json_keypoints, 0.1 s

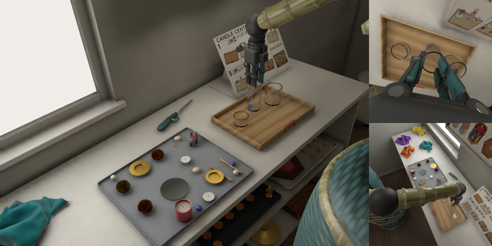R 781 -504 158, 0 0 -100, 1 -100 0, 30. Base. Camera 4 439 876, 64 -46 -61, -63 -77 -8
{"arm": {"points": [781.2, -503.3, 277.9, 780.5, -478.8, 157.8, 781.2, -528.5, 157.9]}, "base": [0.0, 0.0, 0.000]}

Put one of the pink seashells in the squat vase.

{"arm": {"points": [781.2, -503.3, 277.9, 780.5, -478.8, 157.8, 781.1, -528.5, 158.0]}}
